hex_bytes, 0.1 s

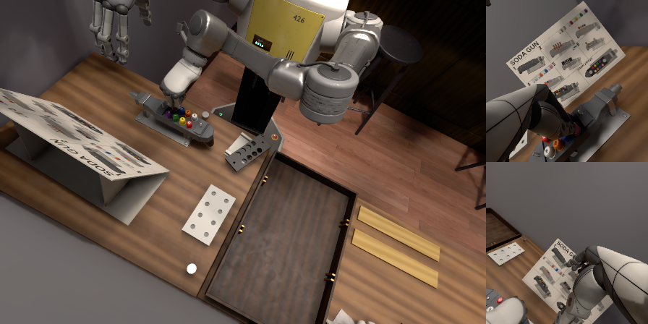R -151 391 450, 0 100 0, -35 0 -94, 104, tips 9 -10 133, 25 112 135, 7 113 135, -11 113 131. L -88 639 488, -2 100 -1, 59 2 81, 0, tips 17 -44 135, 19 -53 135, 7 -48 71, -11 -45 63. Base. Camera 766, 17 89 42, 98 -19 0

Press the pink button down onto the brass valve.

8008008008008008000008008008008008008008008008008008008007F87FC81D800800800FFF8266DB77383591A773800800800800800800800800800
